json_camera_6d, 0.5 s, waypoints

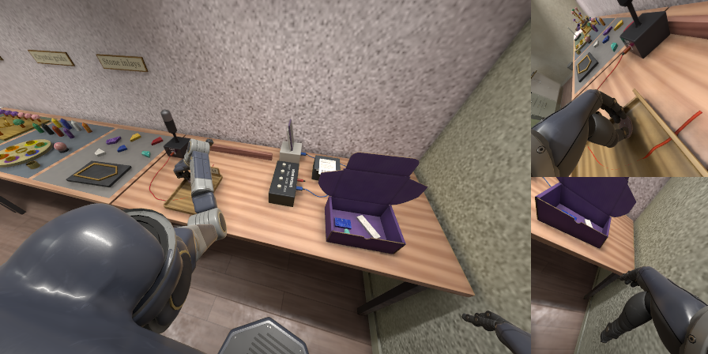R 425 348 353, 0 72 70, 50 -60 62, 96, tips 15 -12 123, 21 106 124, 4 106 125, -13 107 122, -28 104 102. L -356 2 847, -2 71 70, 93 27 -24, 13, tips 15 -33 125, 24 -61 125, 6 -61 125, -10 -40 66, -21 -39 59. Base. Head 30 44. Camera 627, 0 -72 -70
{"right": {"position": [0.425, 0.348, 0.353], "rotation": [-0.865, -0.350, 0.359, 0.501, -0.603, 0.621], "gripper": 0.096, "thumb": [0.015, -0.012, 0.123], "index": [0.021, 0.106, 0.124], "middle": [0.004, 0.106, 0.125], "ring": [-0.013, 0.107, 0.122], "little": [-0.028, 0.104, 0.102]}, "left": {"position": [-0.356, 0.002, 0.847], "rotation": [0.363, -0.651, 0.666, 0.931, 0.270, -0.244], "gripper": 0.013, "thumb": [0.015, -0.033, 0.125], "index": [0.024, -0.061, 0.125], "middle": [0.006, -0.061, 0.125], "ring": [-0.010, -0.040, 0.066], "little": [-0.021, -0.039, 0.059]}, "base": [0.000, 0.000, 0.000], "head": [0.524, 0.772]}

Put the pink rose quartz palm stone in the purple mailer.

{"right": {"position": [0.425, 0.349, 0.353], "rotation": [-0.865, -0.351, 0.358, 0.501, -0.603, 0.620], "gripper": 0.096, "thumb": [0.015, -0.012, 0.123], "index": [0.021, 0.106, 0.124], "middle": [0.004, 0.106, 0.125], "ring": [-0.013, 0.107, 0.122], "little": [-0.028, 0.104, 0.102]}, "left": {"position": [-0.360, -0.006, 0.820], "rotation": [0.363, -0.648, 0.669, 0.932, 0.267, -0.246], "gripper": 0.031, "thumb": [0.015, -0.020, 0.124], "index": [0.024, -0.073, 0.125], "middle": [0.006, -0.073, 0.125], "ring": [-0.010, -0.041, 0.065], "little": [-0.021, -0.040, 0.060]}, "base": [0.000, 0.000, 0.000], "head": [0.524, 0.772]}
